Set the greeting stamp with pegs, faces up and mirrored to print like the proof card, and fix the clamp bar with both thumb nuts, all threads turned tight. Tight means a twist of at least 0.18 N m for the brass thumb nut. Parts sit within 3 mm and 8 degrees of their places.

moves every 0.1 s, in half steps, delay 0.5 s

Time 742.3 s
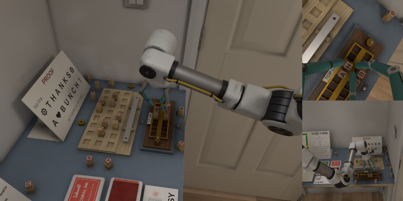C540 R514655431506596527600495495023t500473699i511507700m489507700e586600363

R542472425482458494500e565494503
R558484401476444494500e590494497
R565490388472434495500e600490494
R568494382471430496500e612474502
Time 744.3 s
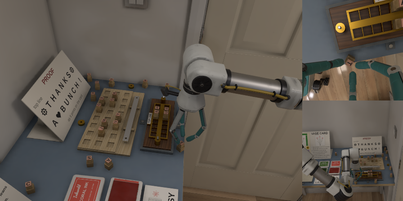C540 R533658394500600500577500564023t500473699i511507700m489507700e620591364

hold
hold
Rt500509501i494497500m506496500
Rt500509501
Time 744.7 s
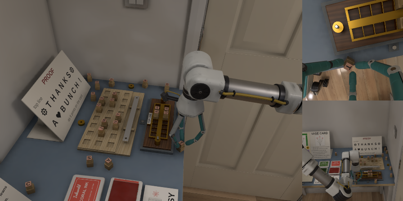C540 R533664394500600500576500564023t500473699i511507700m489507700e620593362

Rt500508500i495497500
Rt500505499i497497499m503498499
Rt500507498i496496499m504497498
Rt500509497i495494498m505495497
Rt500511496i494492497m505494496
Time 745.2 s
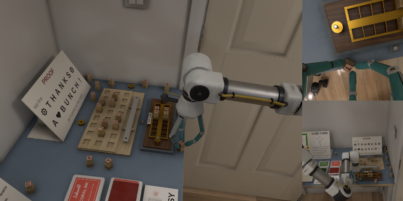C540 R533665394500600500576500564013t500479700i507505700m492505700e620593362

Rt500512496i493491496m505492497
Rt500512496i493489495m505491497
hold
hold
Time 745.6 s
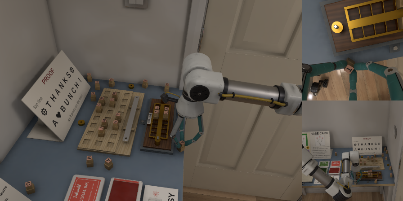C540 R533665394500600500576500564011t500480700i507505700m494505700e620593362

R500472497
R500446497
R500412500500498500500
R497398505498488501500
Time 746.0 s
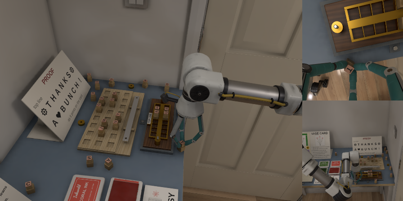C540 R533665394500600500576500564009t500481699i506504700m494504699e620593362

R486404527498456504500
R476428549496422508500
R470460567495396510500
R466482574496384511500
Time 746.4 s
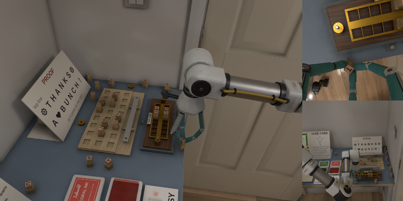C540 R534657394500600500576500565009t500481699i506504700m494504699e620591363

R465492577499380514500
R465496577501380517500
R465496577503380519500
R465496577504380520500
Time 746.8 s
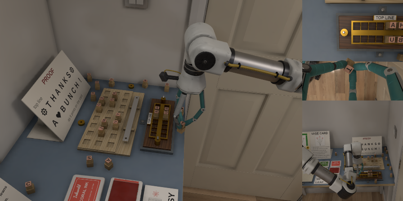C540 R530644401496600498546504589009t500481699i506504699m494504699e619582372

R464496578508380522500
R465498577509380523500
R465502577512380524500
R467508572512384524500
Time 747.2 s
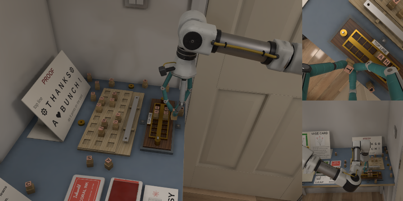C540 R524644413492599493484506599009t500481699i506504699m494504699e614576378

R471530559512404521500
R480550541511430517500
R488560520508460509500
R496552508
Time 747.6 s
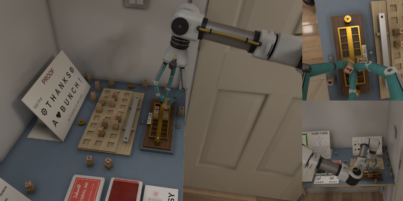C540 R517644427486598488422496563009t500481699i506504699m494504699e605573382

R500532500
R502514496
hold
hold
